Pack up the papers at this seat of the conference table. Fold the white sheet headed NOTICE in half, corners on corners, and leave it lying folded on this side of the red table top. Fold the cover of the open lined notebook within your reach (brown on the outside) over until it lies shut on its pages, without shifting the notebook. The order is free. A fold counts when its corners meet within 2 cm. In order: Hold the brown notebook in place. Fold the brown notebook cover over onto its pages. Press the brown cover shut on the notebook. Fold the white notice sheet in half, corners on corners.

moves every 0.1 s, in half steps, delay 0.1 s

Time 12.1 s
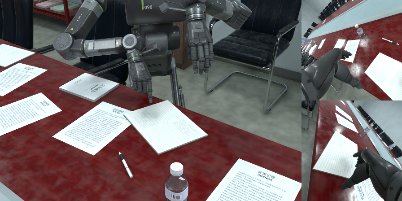C531 R489683559505599484529483406072t515488623i515606624m506544575r490540567l479538561e403648610 L532630520500600500488500599096t517511624i521394624m504394625r487393622l472396602e581613595

Rl500501499 Lt558440485i504472483m500473493r498485494l497496497
Lt546417464i505465474m500466486r497477489l493488491
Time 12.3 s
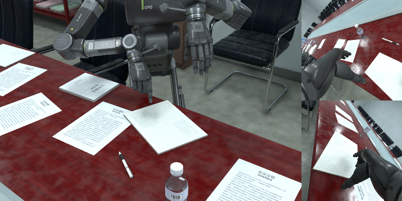C531 R489683559505599484529483406072t515488623i515606624m506544575r490540566l479539560e403648610 L532630520500600500488500599087t557484622i522383619m504380623r487387620l472396603e581613595

Lt504415453i505472477m501473485r496474484l490483485
Lt481443466i502487487m501485489l491485485
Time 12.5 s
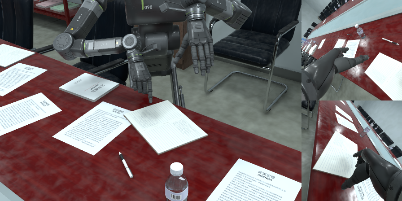C531 R489683559505599484529483406072t515488623i515606624m506544575r490540566l479539560e403648610 L532630520500600500488500599050t579424590i526362603m504358612r484369610l466386596e581613595

Lm500490491r498490491
Li500497496m500493493r499492492
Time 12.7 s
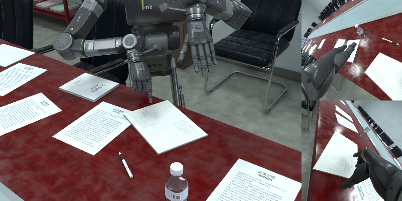C531 R489683559505599484529483406072t515488623i515606624m506544575r490540566l479539560e403648610 L532630520500600500488500599029t561400576i526359600m505351607r483361604l462380590e581613595

Rt500501500i500499500 Lt495497499
R499502502t500506502i500494502 L503508503500506500500
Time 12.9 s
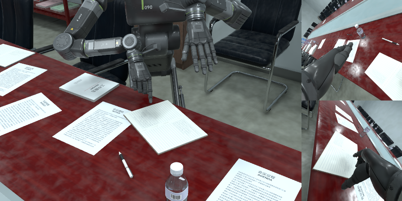C531 R489683559505599484529483406071t515488623i515605624m506544575r490540566l479539560e403648610 L532630520500600500488500599030t558398575i526358599m504347603r482356598l461380589e581613595

R499506502t500511501i500489501 L508518506499514497500
R501510503498500499500t500514500i500485498 L513528505498524495500t499499499
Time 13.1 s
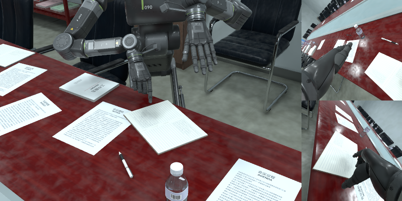C531 R489683559505599484529483406063t515494625i515599626m506544575r490540566l479539560e403648610 L533631520501600500493500600029t556397575i526358599m504347602r482355598l461380589e582615596

R501512503t500511498i500489496 L515534506498532495500
R501512503t500509493i500490488 L519538506498534495500
